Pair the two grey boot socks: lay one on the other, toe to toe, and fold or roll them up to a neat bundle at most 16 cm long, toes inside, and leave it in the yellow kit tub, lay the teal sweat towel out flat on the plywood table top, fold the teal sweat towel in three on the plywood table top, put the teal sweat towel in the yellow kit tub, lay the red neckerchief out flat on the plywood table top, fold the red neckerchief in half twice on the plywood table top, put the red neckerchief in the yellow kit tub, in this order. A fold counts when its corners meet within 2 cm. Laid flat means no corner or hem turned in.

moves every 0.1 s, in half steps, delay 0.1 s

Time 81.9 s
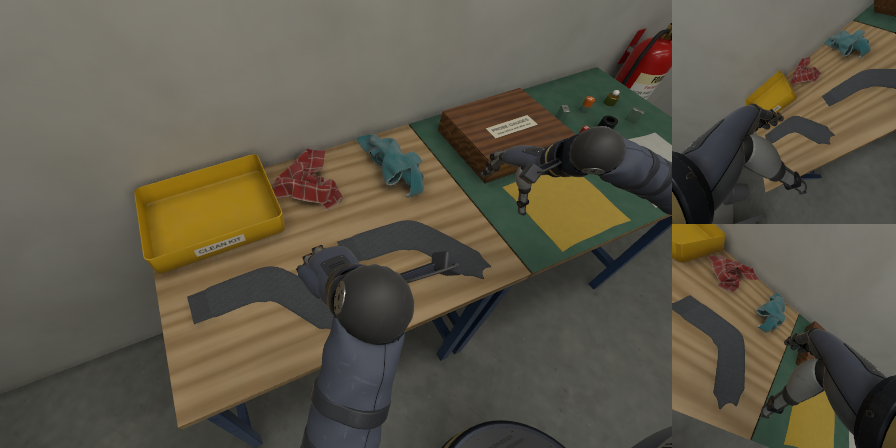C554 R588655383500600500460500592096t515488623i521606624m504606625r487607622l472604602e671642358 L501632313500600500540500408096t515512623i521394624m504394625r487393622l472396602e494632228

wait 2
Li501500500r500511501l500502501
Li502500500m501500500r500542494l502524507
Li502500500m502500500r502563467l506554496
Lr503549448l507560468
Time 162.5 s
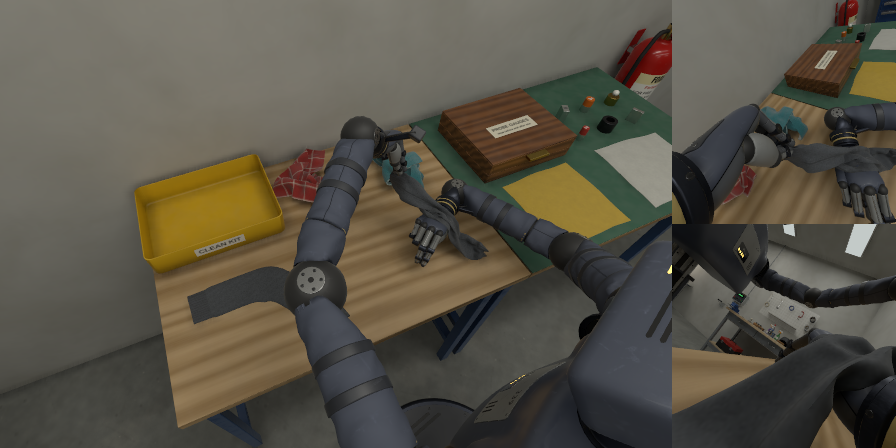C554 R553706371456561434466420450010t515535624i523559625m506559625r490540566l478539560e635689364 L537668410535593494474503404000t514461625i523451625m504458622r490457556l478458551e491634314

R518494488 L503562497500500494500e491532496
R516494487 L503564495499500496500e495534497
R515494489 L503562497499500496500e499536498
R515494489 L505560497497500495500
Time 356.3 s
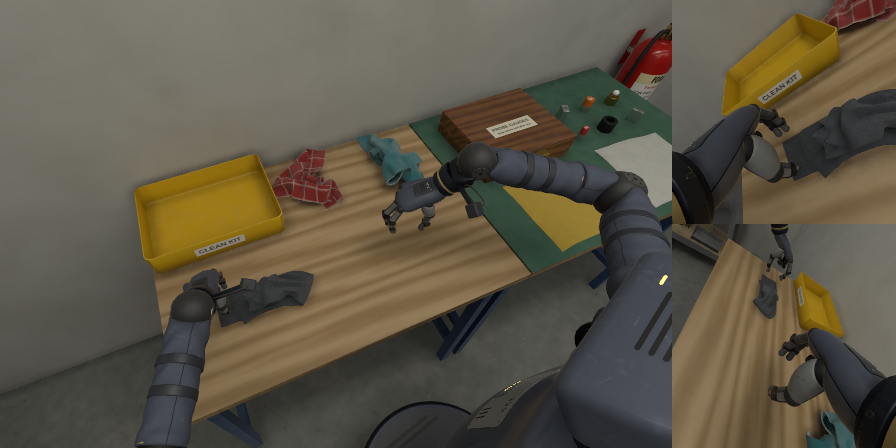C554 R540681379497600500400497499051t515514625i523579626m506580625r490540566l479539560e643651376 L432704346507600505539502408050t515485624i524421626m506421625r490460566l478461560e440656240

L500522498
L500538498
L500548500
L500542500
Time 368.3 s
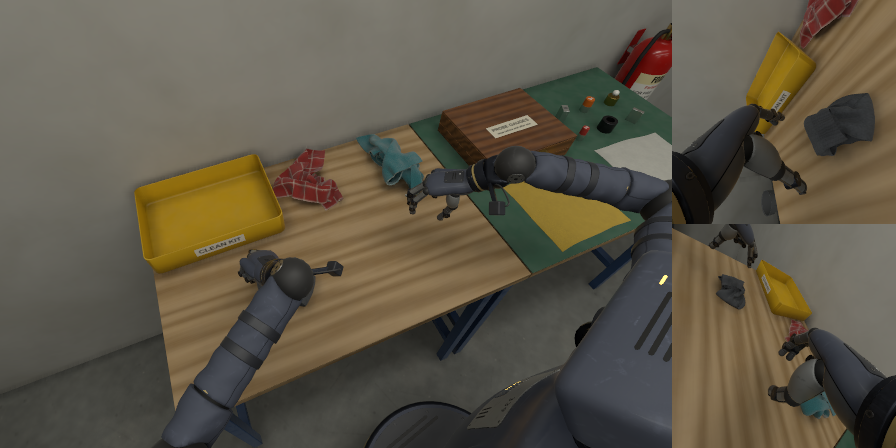C554 R552679388483598504405483527051t515514625i523579626m506580625r490540566l479539560e661648366 L455689344473596493538504408096t515512623i524394624m506394625r490460566l479461560e442655253

L460490471515500467500
L463490474512500468500
L472494480510500476500
L481496487506500485500
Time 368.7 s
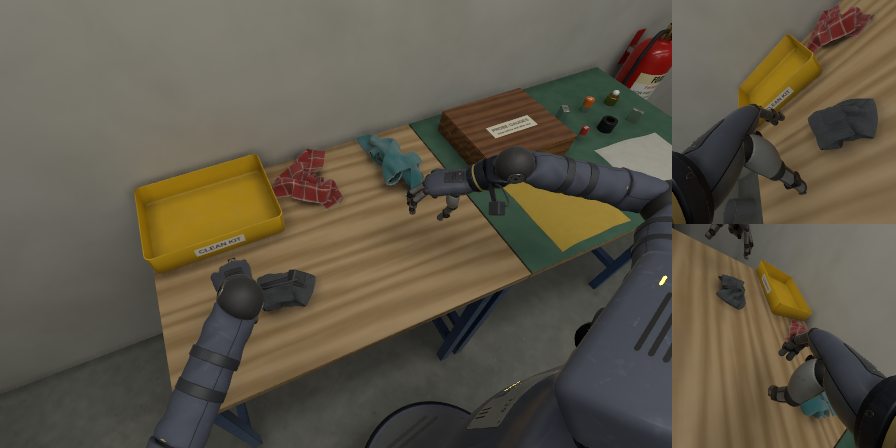C554 R552679388483599504405483527051t515514625i523579626m506580625r490540566l479539560e661648366 L449687339495600502539504408096t515512623i524394624m506394625r490460566l479461560e440654239

L491498494502500492500
hold
hold
hold
L510504511
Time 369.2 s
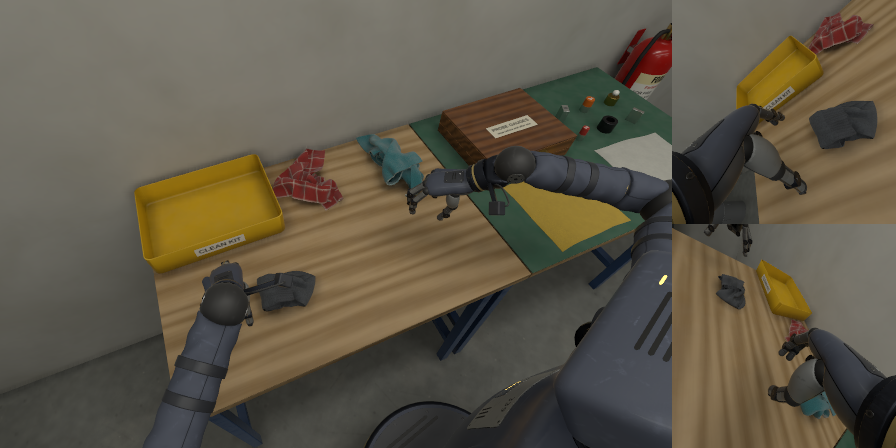C554 R552679388483599504405483527051t515514625i523579626m506580625r490540566l479539560e661648366 L448687339499600503539503408096t515512623i524394624m506394625r490460566l479461560e440654237

L521508524500504500500
L537514542500508500500
L548520555498510500500e509512562
L549532558498508500500e513518563
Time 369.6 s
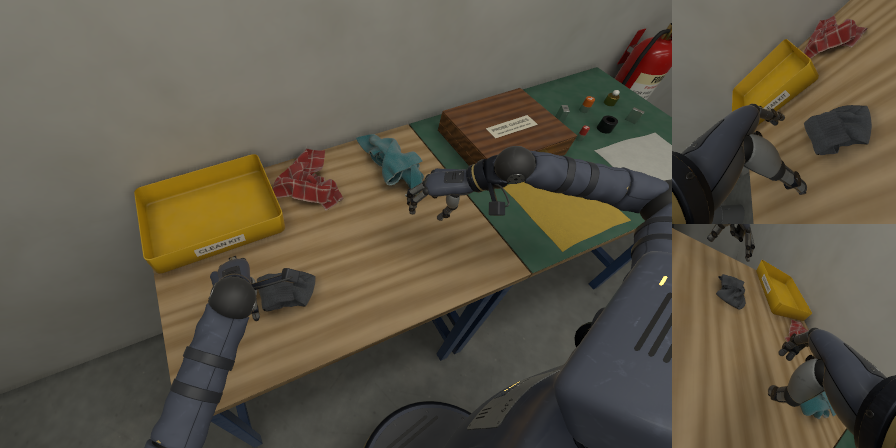C554 R552679388483599505405483527051t515514625i523579626m506580625r490540566l479539560e661648366 L453689345499600503535503407096t515512623i524394624m506394625r490460566l479461560e441657246

L544546553500508500500e515522553
L534560536
L521566522500502500500
L510564509
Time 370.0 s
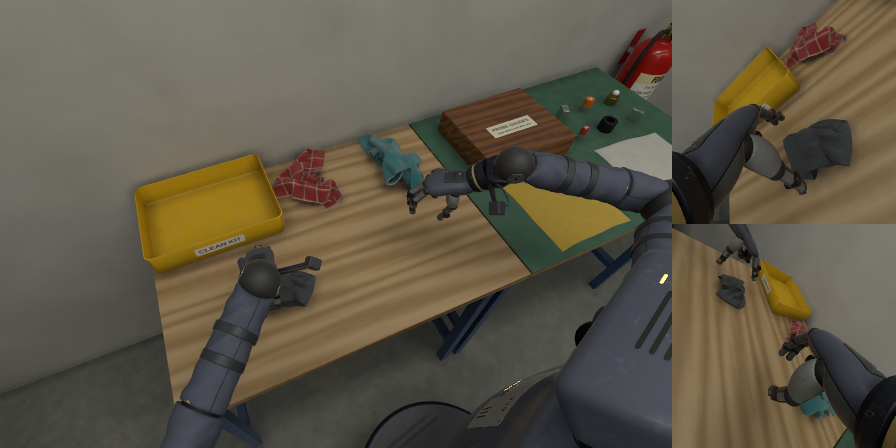C554 R552679388483599504405483527051t515514625i523579626m506580625r490540566l479539560e661647366 L462699355499600502531502405096t515512623i524394624m506394625r490460566l479461560e444662255

L503556503
L502552500
L500546500
L500536500
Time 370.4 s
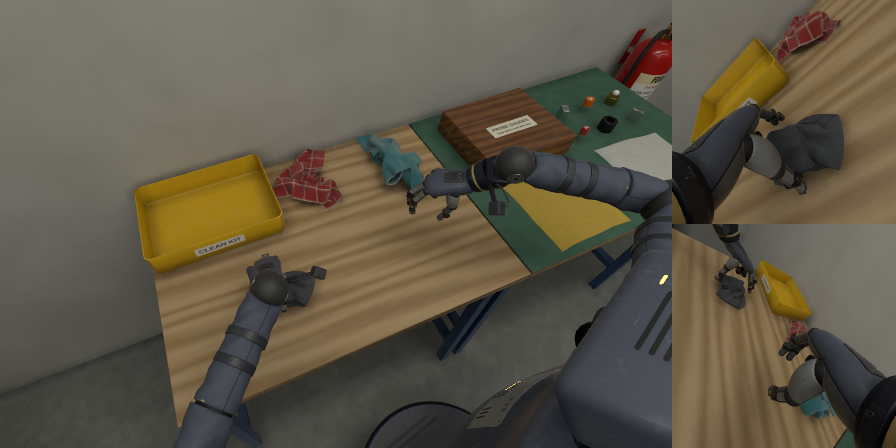C554 R552679388483599504405483527051t515514625i523579626m506580625r490540566l479539560e661647366 L463712356499600501531502405096t515512623i524394624m506394625r490460566l479461560e446667254

L498524500
L500510500
hold
hold
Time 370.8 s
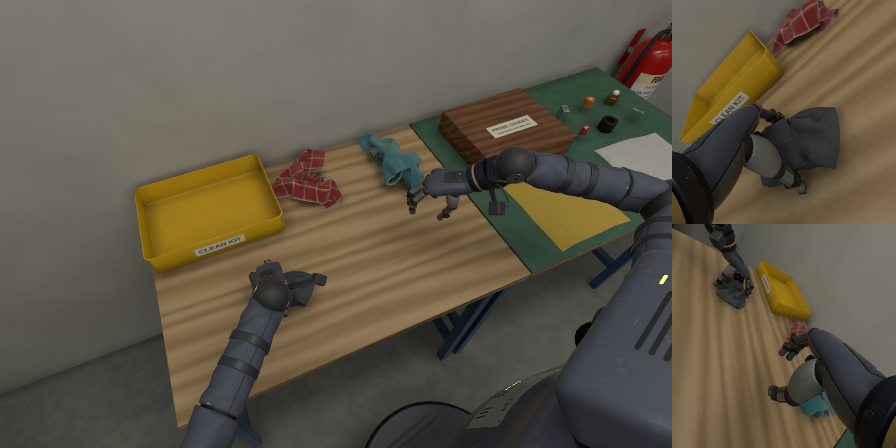C554 R552679388483599504405483527051t515514625i523579626m506580625r490540566l479539560e661647366 L462716356499600502531502405096t515512623i524394624m506394625r490460566l479461560e447669254

hold
Lt500490501i500508501m500509500
Lt500486501i500512501m500512500
Lt500486501i500513500m500512500
Li500511500m500512500
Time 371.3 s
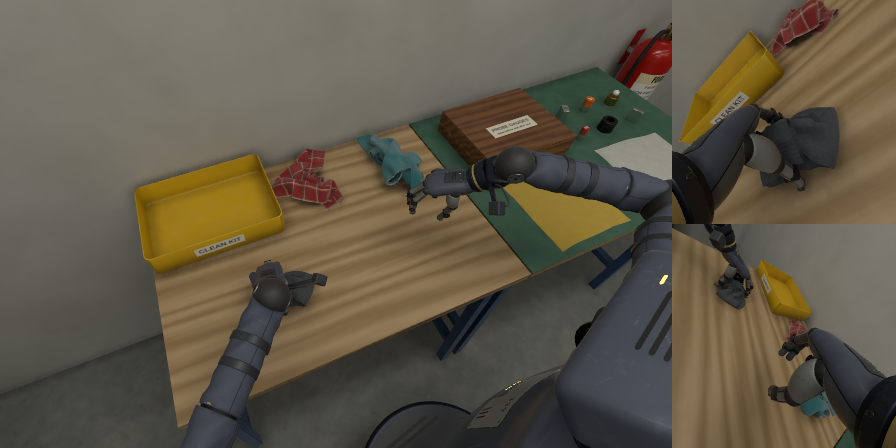C554 R552679388483599504405483527051t515514625i523579626m506580625r490540566l479539560e661647366 L463716356499600502531502405084t515503624i524405626m506403625r490460566l479461560e447669254

Li500512500m500512500
Lt500496498i500512500m500512500
Lt500490500i500512500m500512500
Lt500488500i500507500m500511500
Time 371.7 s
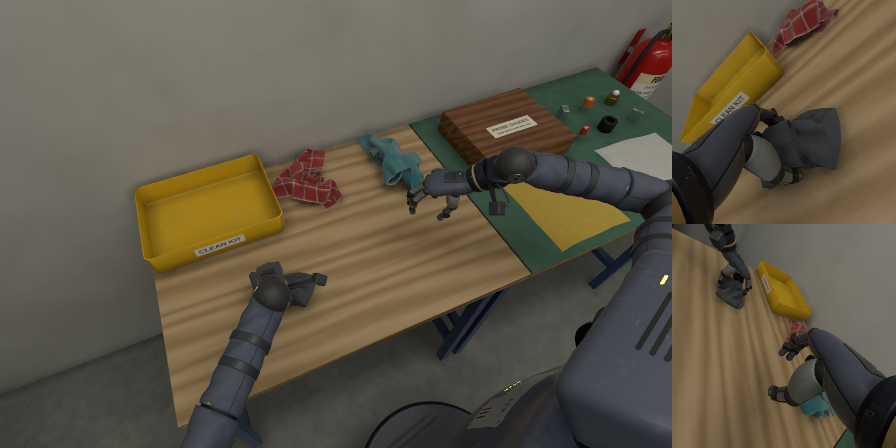C554 R552679388483599504405483527051t515514625i523579626m506580625r490540566l479539560e661647366 L462716356499600502531502405062t515496624i524420625m506418625r490460566l479461560e447669254

Lt500488500i500505500m500505500
Lt500489500i500504500m500504500
Lt500498500
Lt500493499i499506499m500507498r500500498l500500498
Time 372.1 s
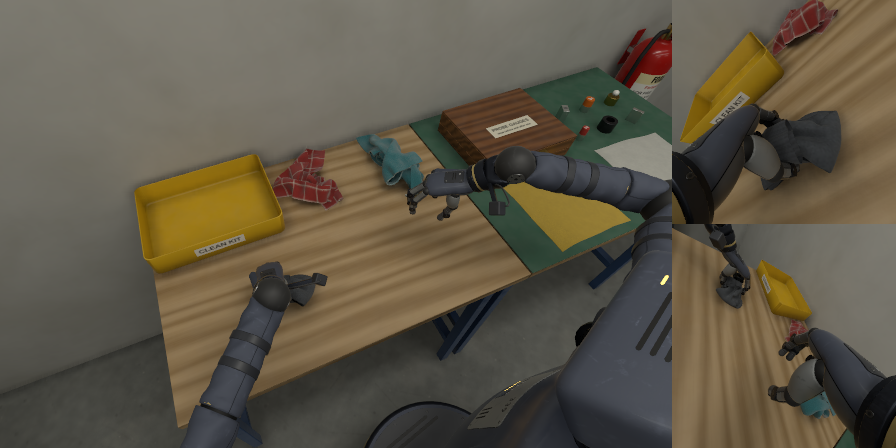C554 R552679388483599505405483527051t515514625i523579626m506580625r490540566l479539560e661647366 L463716356499600502531502405043t515484625i524427626m506426626r490460566l479461560e447668254

Lt501487498i499509499m500510498r500500497
Lt501486498i499508499m500509498r500500497l501500497
Lt501489498i500507499m500507499r500500497
Lt500496500r500500497l501499497
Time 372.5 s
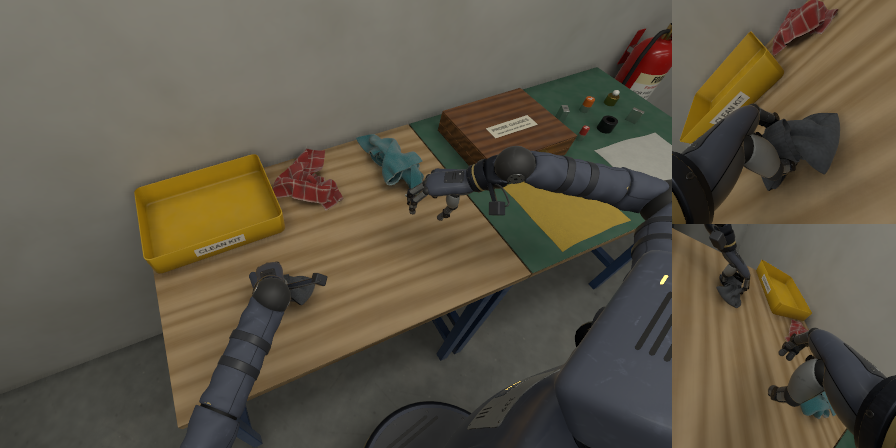C554 R552679388483599504405483527051t515514625i523579626m506580625r490540566l479539560e661647366 L462716356499600502531502405024t516474623i523435625m506435624r490460563l479461557e447669254

Lt499500500i500502500m500503500r500500497
Lt499502501m500502501r500500497l500500498
Lr500499498l500499499
Lt499501501r500499500
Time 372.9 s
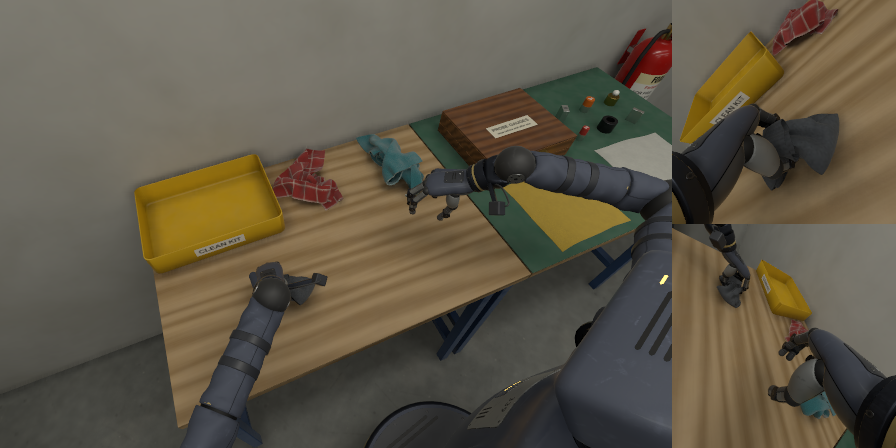C554 R552679388483599504405483527051t515514625i523579626m506580625r490540566l479539560e661647366 L462716356499600502531502405022t516474624i523437624m506437625r490460559l479460554e447669254

Lr500499502l500500501
L500492498i501501501l500501502
L500476498t500501500r500500503l500501503
L498450501i500502500m500502500
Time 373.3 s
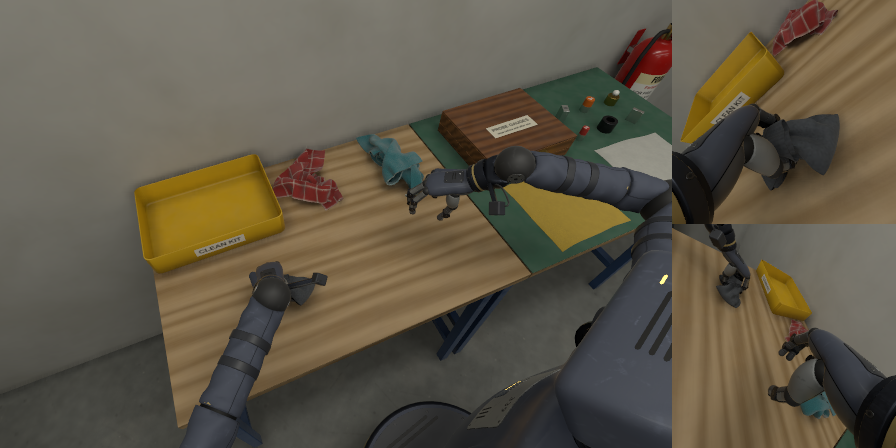C554 R552679388483599504405483527051t515514625i523579626m506580625r490540566l479539560e661648366 L463714356499600502531502405023t515476624i524438625m506438625r490459561l479460556e446668254

R502500500500502500500 L498424501t500499500r500500502l500500502
R504498501500506498500 L490416506502500500500e487460509
R507494504499512498500 L476420514t500499500r500501502
R510492509497520495500 L456436526504500501500m500501500
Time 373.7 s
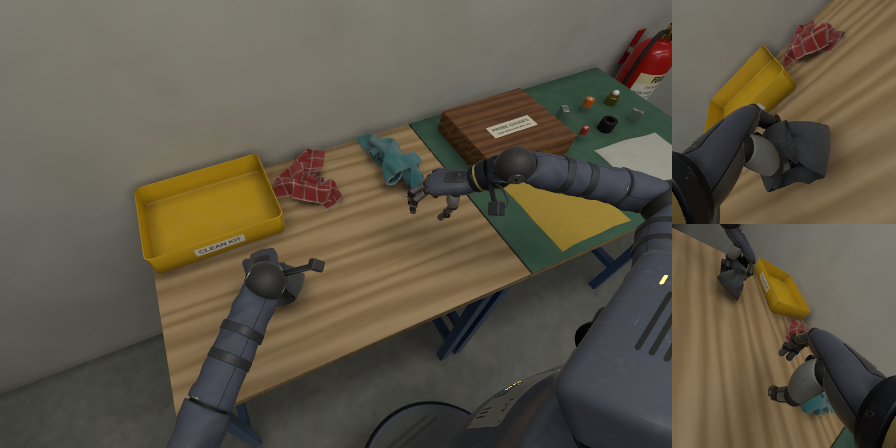C554 R553678388485599505406484531051t515514625i523579626m506580625r490540566l479539560e661647366 L460697357499600503531503405021t515475624i523439625m506439625r491459564l479460558e444661256

R515490512496528493500 L443450539508500502500l500500501
R517488513496532491500 L433460545508498502500
R517486513496534491500 L429464544508498502500
R517488513496534493500 L429466542510498502500
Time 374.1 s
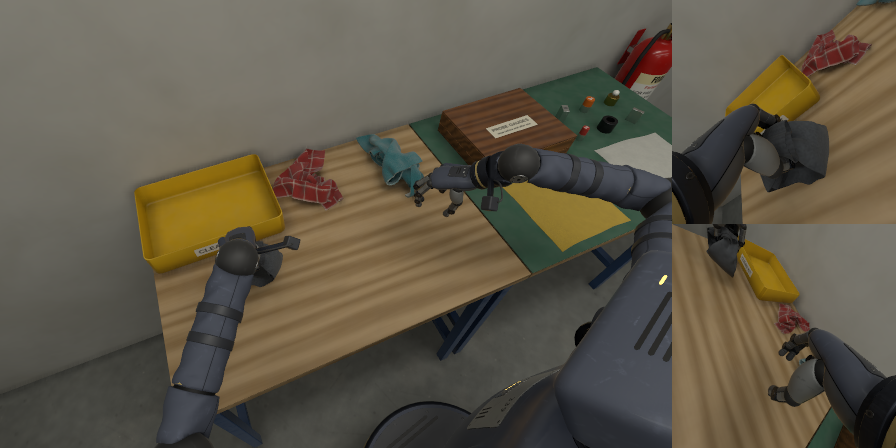C554 R557676391491600504415490552051t515514625i523579626m506580625r490540566l479539560e660646367 L446688366498600508532508406021t515475624i523439625m506439625r491460565l478461559e444657261

R517488513496534493500 L432466540509500504500
R516490510496528493500 L446472536507500504500
R511492507498518493500e490490508 L463480526
R505496503499510496500 L478490513504498501500
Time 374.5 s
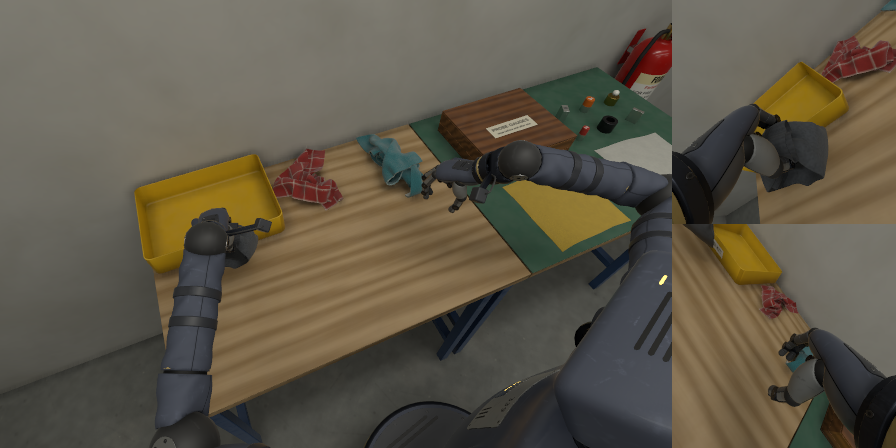C554 R560674393497600503427496568051t515514625i523579626m506580625r490540566l479539560e658645369 L434682374496599512532513406021t515475624i523439625m506439625r491460565l478461559e445654266

R502498500
hold
hold
hold
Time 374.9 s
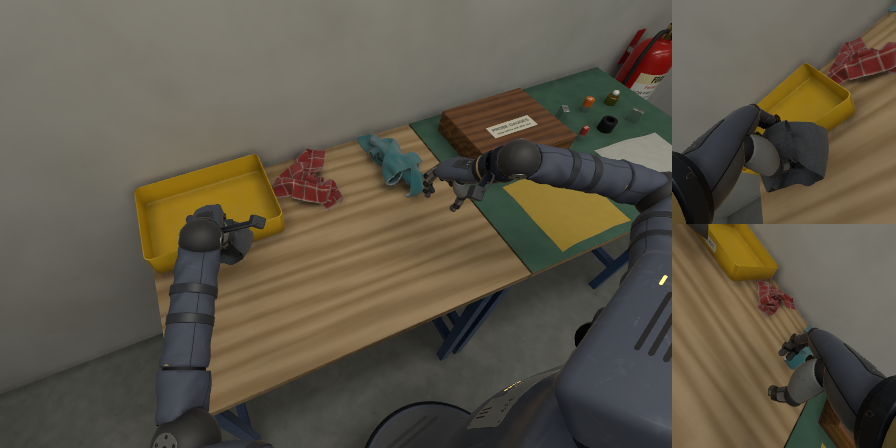C554 R561674393498600503428497570051t515514625i523579626m506580625r490540566l479539560e658645369 L433682374496599514532514406021t515475624i523439625m506439625r491460565l478461559e445654266

hold
R500500500
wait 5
B502500500
B503500501
B504500501
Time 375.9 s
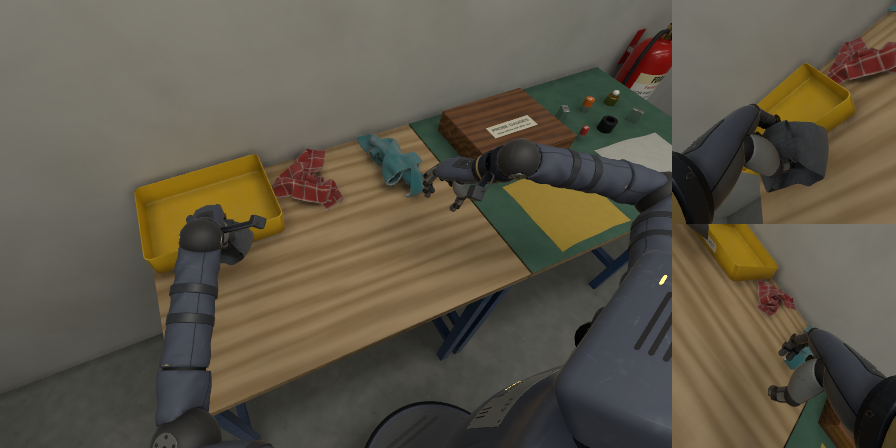C554 R561674394498600503428496570051t515514625i523579626m506580625r490540566l479539560e658645369 L433682374495599514532514406021t515475624i523439625m506439625r491460565l478461559e445654267

B505500502
B506500502
B506500503
B507500503
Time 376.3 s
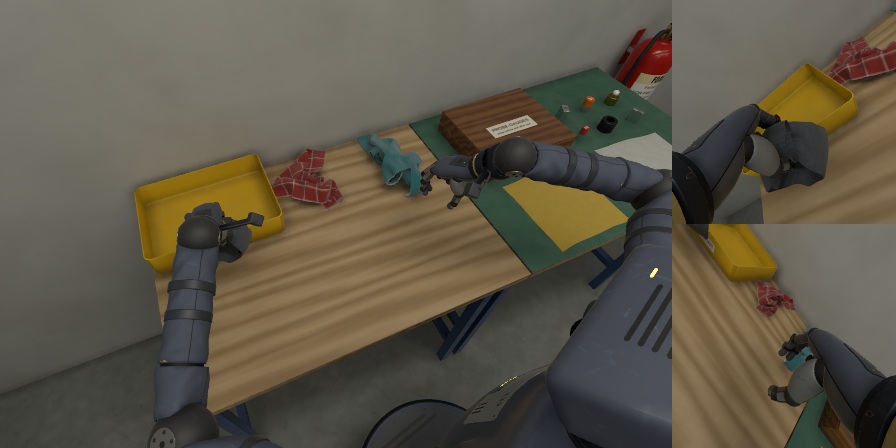C554 R559674395498600503428497569051t515514625i523579626m506580625r490540566l479539560e656645372 L431682376495599514533514407021t515475624i523439625m506439625r491460565l478461559e444654268

B508500502
B509500502
B510500503
B510500503
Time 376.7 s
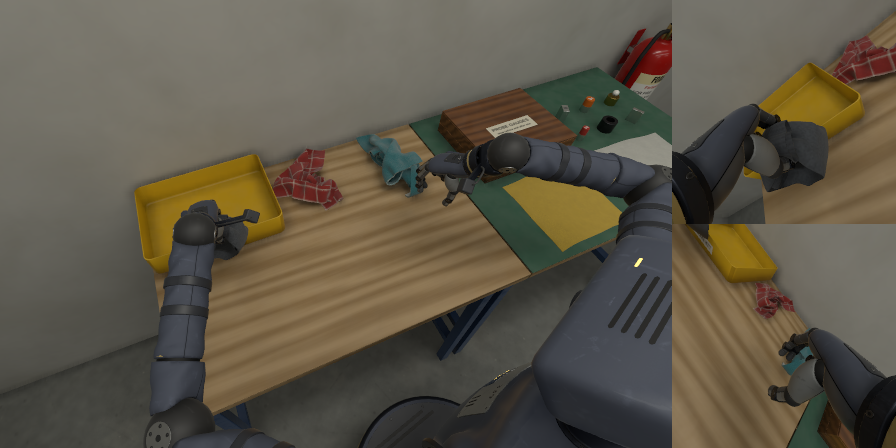C554 R556674398498600503428497569051t515514625i523579626m506580625r490540566l479539560e653645375 L429682378495599514533514407021t515475624i523439625m506439625r491460565l478461559e442654271

B510500503
B511500503
B511500503
B511500503
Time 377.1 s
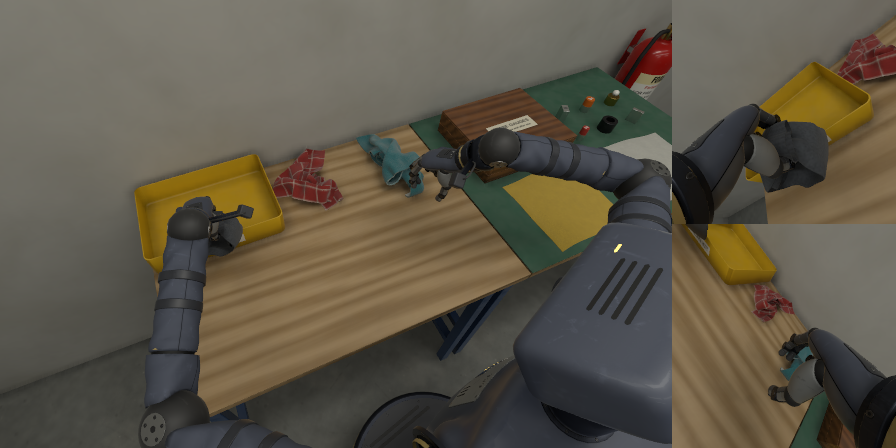C554 R553674402498600503427496569051t515514625i523579626m506580625r490540566l479539560e650645380 L425682381495599514534514407021t515475624i523439625m506439625r491460565l478461559e439654273

B511500503
B511500502
B510500502
B510500502
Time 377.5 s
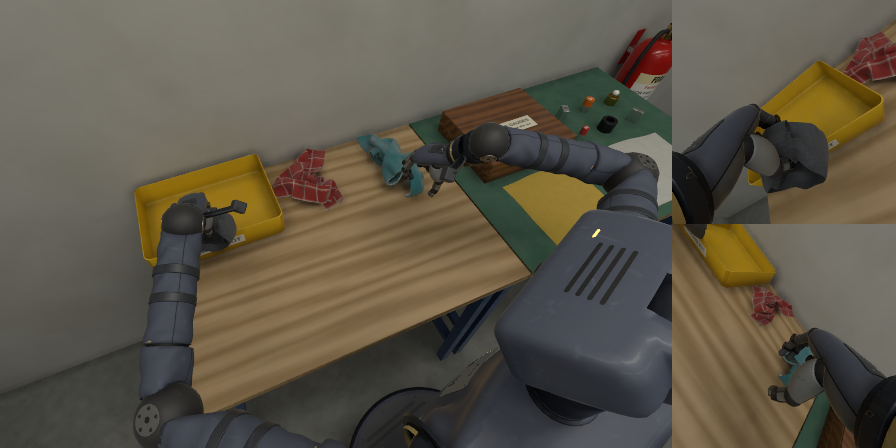C554 R549674406498600503427497568051t515514625i523579626m506580625r490540566l479539560e646645384 L422682383495599513534514407021t515475624i523439625m506439625r491460565l478461559e436654276

B510500502
B509500502
B508500502
B508500502
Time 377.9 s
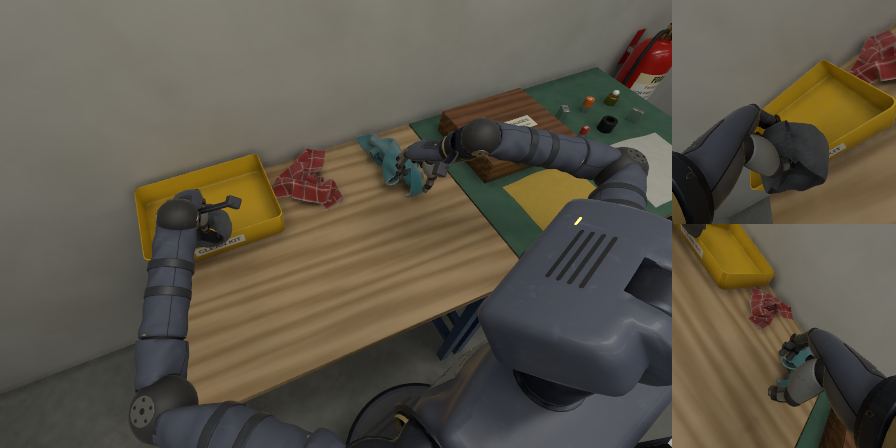C554 R545674409498600503426497567051t515514625i523579626m506580625r490540566l479539560e643645388 L419682386495599513535514407021t515475624i523439625m506439625r491460565l478461559e434654278

B507500501
B506500501
B505500501
B504500500
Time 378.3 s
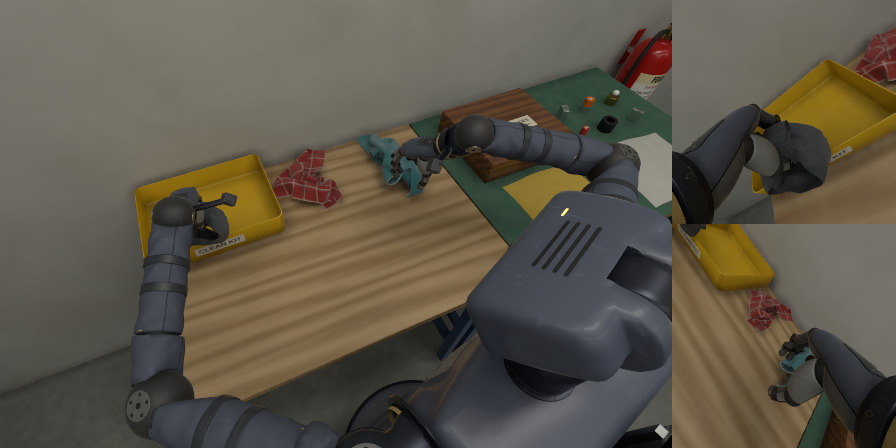C554 R543674411498600503426497567051t515514625i523579626m506580625r490540566l479539560e641645390 L416682387495599513536514408021t515475624i523439625m506439625r491460565l478461559e432654280

B503500500
hold
hold
hold
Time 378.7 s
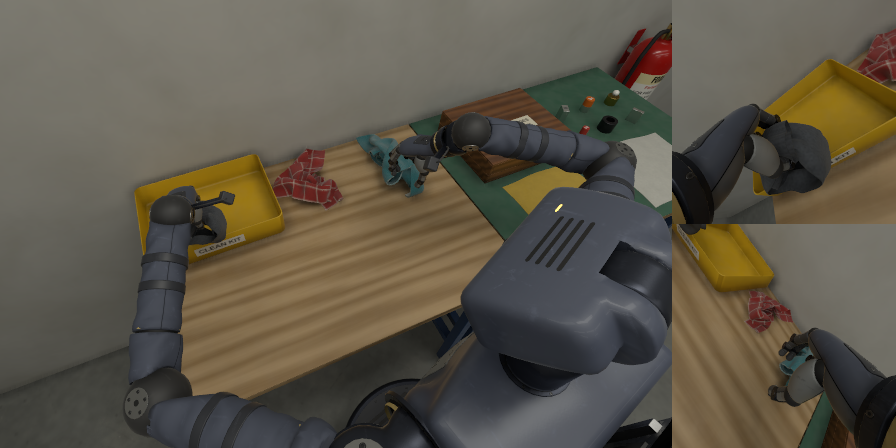C554 R542674412498600503426497567051t515514625i523579626m506580625r490540566l479539560e640645391 L416682388495599513536514408021t515475624i523439625m506439625r491460565l478461559e432654280

B501500500
B503500500
B504500500
B505500501
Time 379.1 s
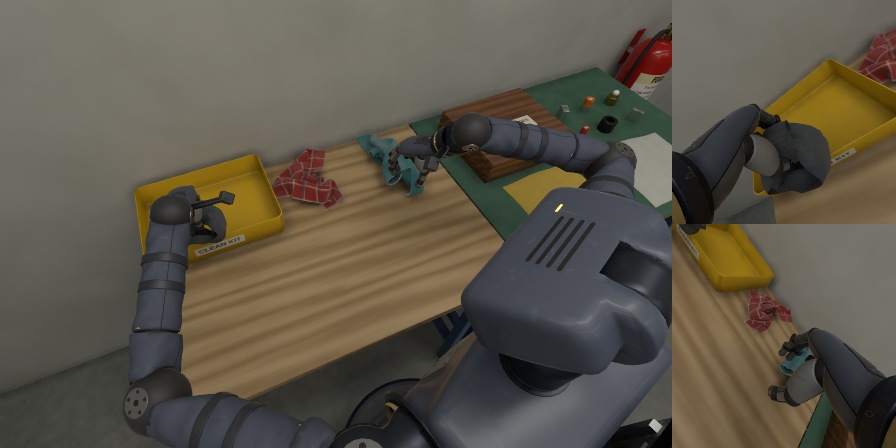C554 R542674412498600503426496567051t515514625i523579626m506580625r490540566l479539560e640645392 L415682388495599513536514408021t515475624i523439625m506439625r491460565l478461559e431654281

B506500502
B507500502
B507500502
B508500502
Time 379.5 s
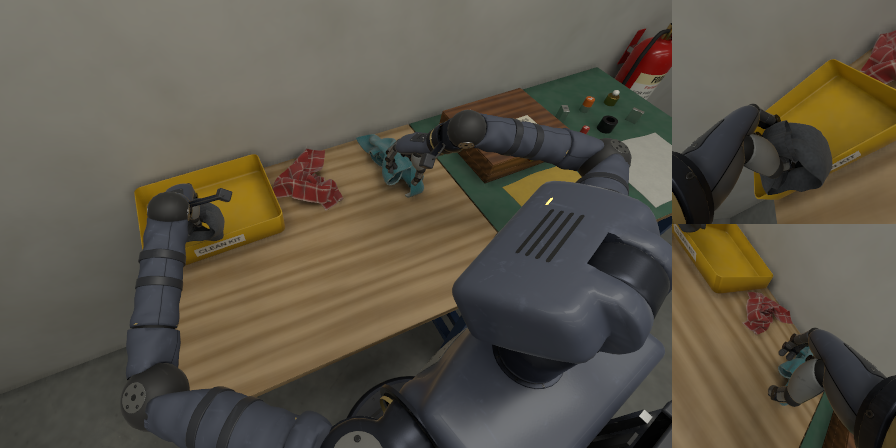C554 R540674414498600503426496567051t515514625i523579626m506580625r490540566l479539560e638645394 L413682390495599513536514408021t515475624i523439625m506439625r491460565l478461559e430654283

B509500503
B509500503
B510500503
B510500502
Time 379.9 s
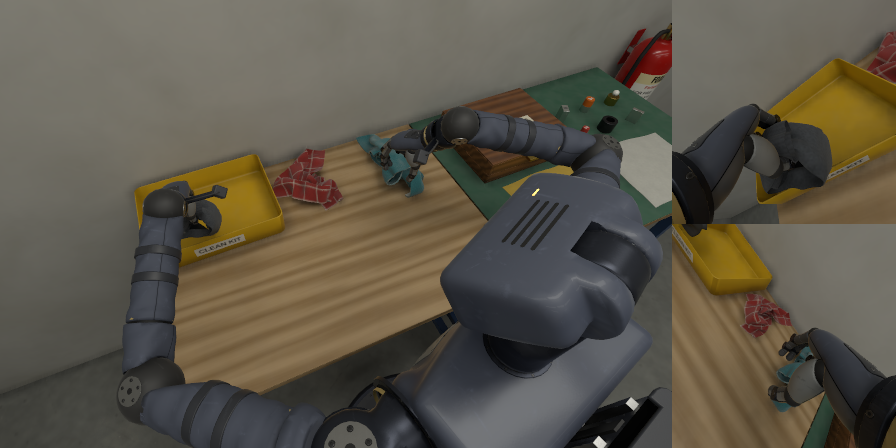C554 R537674417498600503425497566051t515514625i523579626m506580625r490540566l479539560e635645398 L410682392495599513537514408021t515475624i523439625m506439625r491460565l478461559e427654285

B511500502
B511500503
B511500503
B511500503
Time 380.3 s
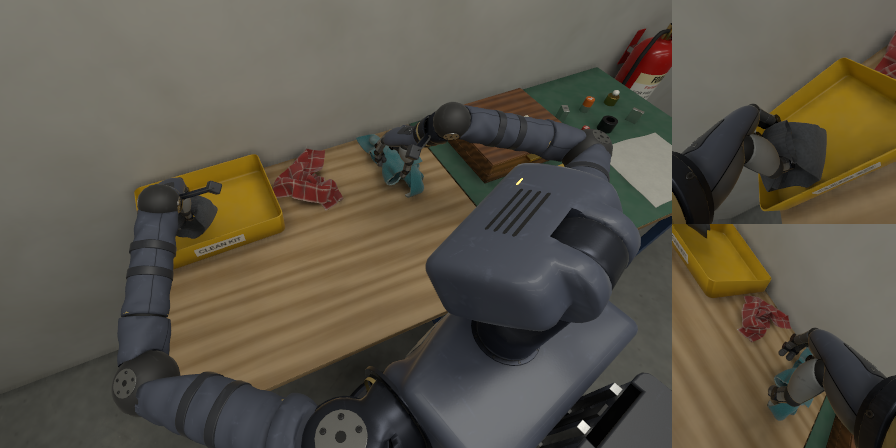C554 R533674421498600503425497566051t515514625i523579626m506580625r490540566l479539560e631645402 L407682395495599513537514408021t515475624i523439625m506439625r491460565l478461559e424654288

B511500502
B510500502
B510500502
B510500502
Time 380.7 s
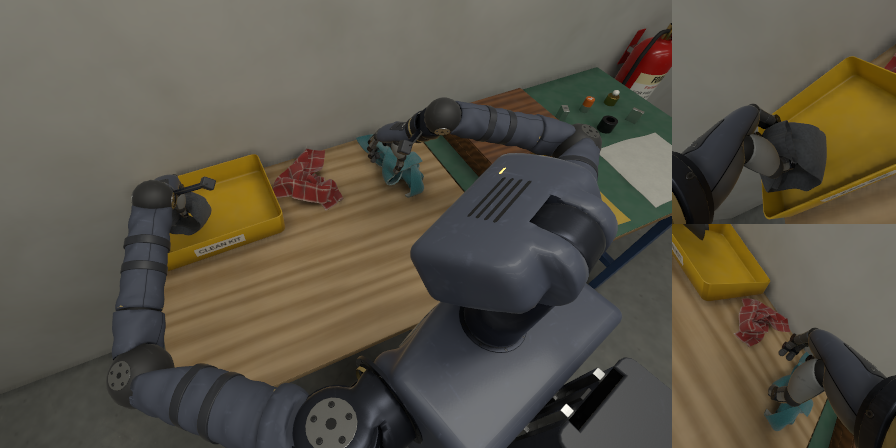C554 R529674424498600502424497565051t515514625i523579626m506580625r490540566l479539560e628645406 L403682398495599513538514409021t515475624i523439625m506439625r491460565l478461559e422654291

B509500502
B508500502
B507500502
B507500501
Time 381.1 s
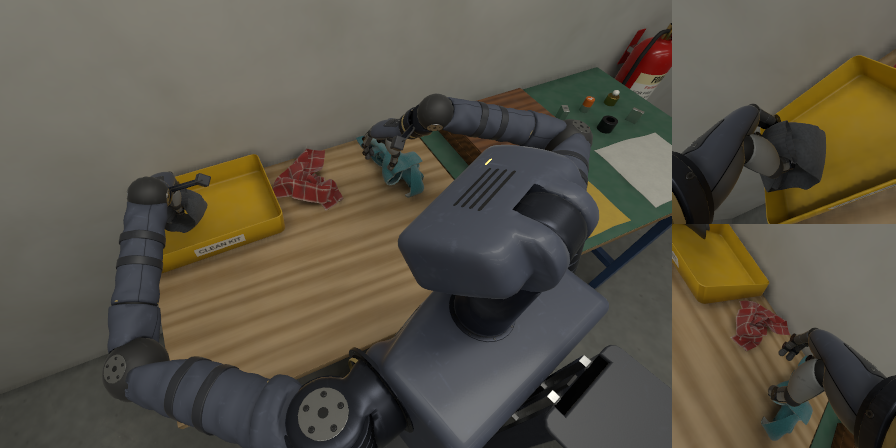C554 R526674427498600502424497565051t515514625i523579626m506580625r490540566l479539560e625645410 L400682400495599513538514409021t515475624i523439625m506439625r491460565l478461559e419654293

B506500501
B505500501
B503500501
B502500500
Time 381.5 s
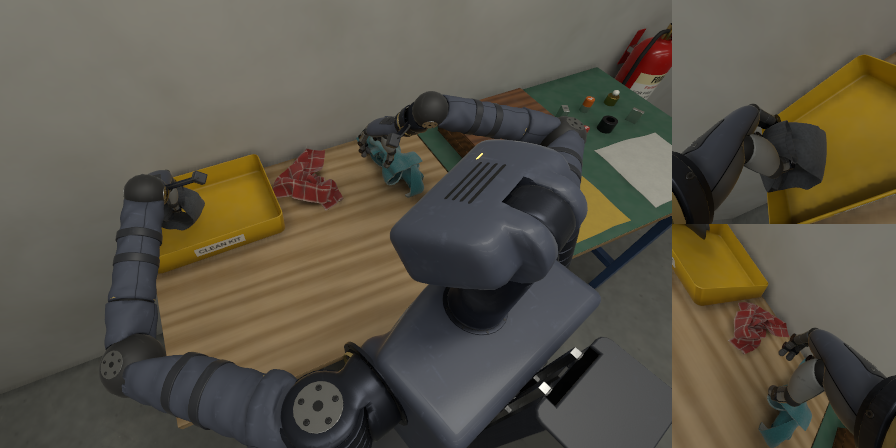C554 R524674429498600502424497564051t515514625i523579626m506580625r490540566l479539560e623645412 L398682401495599513539514409021t515475624i523439625m506439625r491460565l478461559e418654294

B502500500
B503500500
B508500501
B514500503
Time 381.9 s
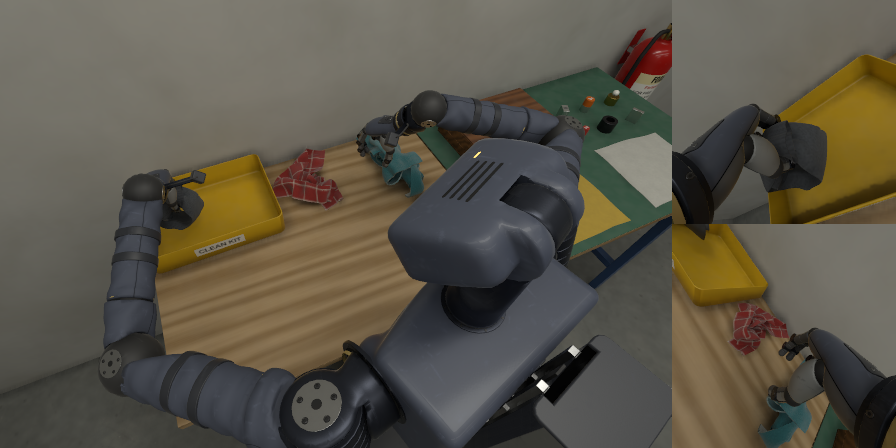C554 R523674430498600503424496564051t515514625i523579626m506580625r490540566l479539560e622645413 L398682401495599513539514409021t515475624i523439625m506439625r491460565l478461559e417654295

B514500503
hold
hold
hold
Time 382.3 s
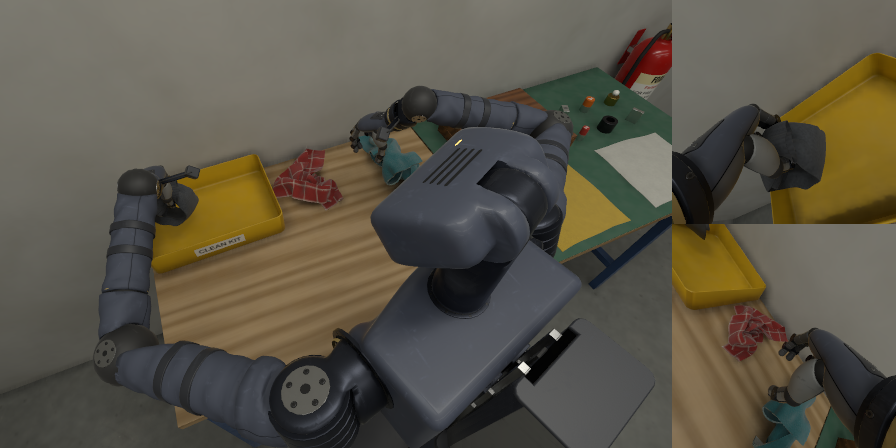C554 R519674434498600502423497564051t515514625i523579626m506580625r490540566l479539560e619645416 L394683405495599513540514409021t515475624i523439625m506439625r491460565l478461559e415654297

hold
hold
hold
hold
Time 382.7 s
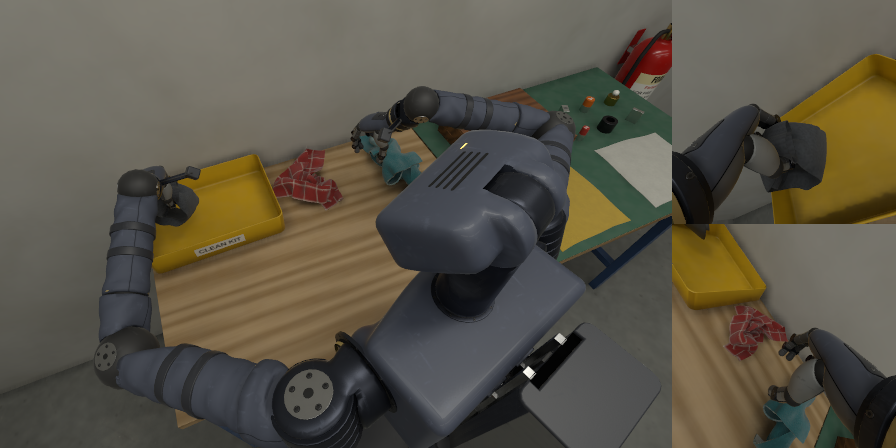C554 R520674433498600502423497564051t515514625i523579626m506580625r490540566l479539560e619645416 L394682404495599513539514409021t515475624i523439625m506439625r491460565l478461559e415654297

hold
hold
hold
hold
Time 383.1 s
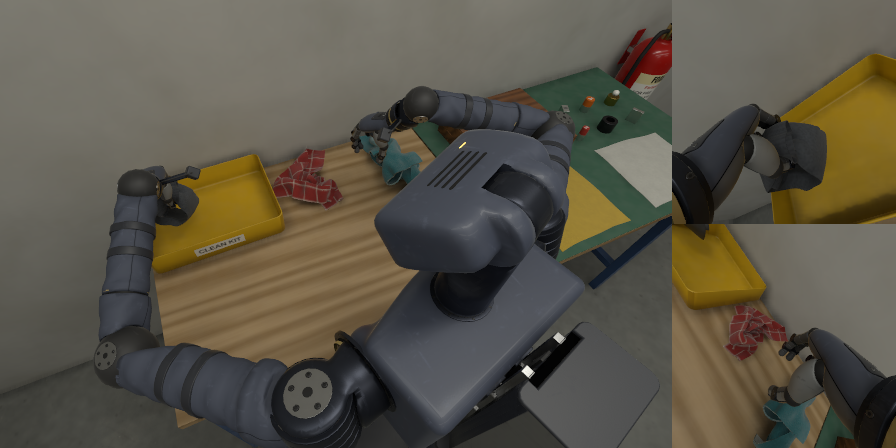C554 R520674433498600503423496564051t515514625i523579626m506580625r490540566l479539560e619645416 L395682404494599513539514409021t515475624i523439625m506439625r491460565l478461559e415654297

hold
L493502511
L484504523498500500500
L469512542496500499500
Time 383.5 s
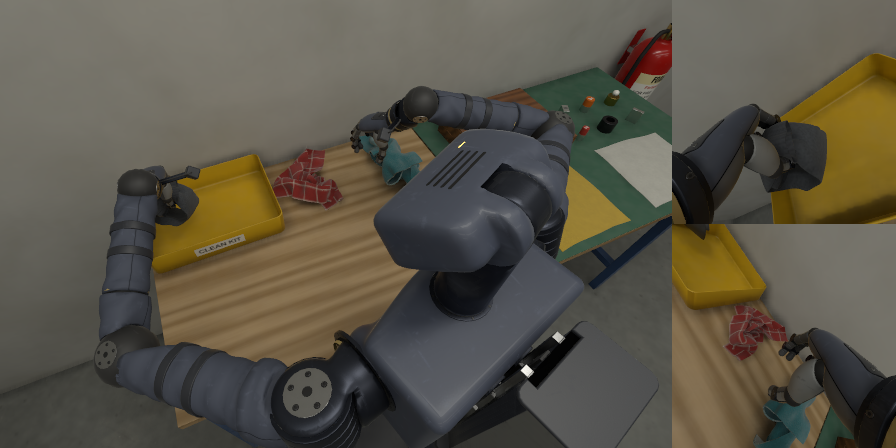C554 R520674433498600503423496564051t515514625i523579626m506580625r490540566l479539560e619645416 L393682405495599513539514409021t515475624i523439625m506439625r491460565l478461559e416654300

L461522556496500499500
L464538553496500499500
L473554541
L483570527
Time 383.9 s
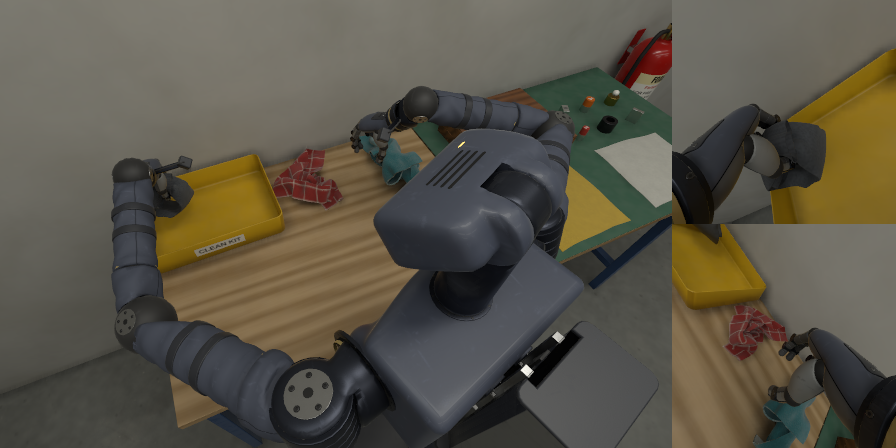C554 R520674433498600502423497564051t515514625i523579626m506580625r490540566l479539560e619645416 L386688416496599510539510409021t515475624i523439625m506439625r491460565l478460559e422653314

L490582516500500500500
L496578509
L499568504
L500554502
